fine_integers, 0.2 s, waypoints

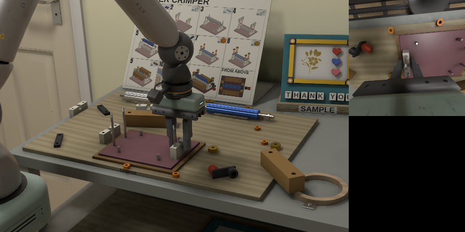R 395 -250 48, 0 1 -100, -1 100 1, 26. Camera -659 -831 611, 81 45 -38, 47 -88 -5
39468,-25042,4817,107,-31410,-87,2595

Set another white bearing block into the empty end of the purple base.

39519,-24959,7218,115,-31430,-86,2595
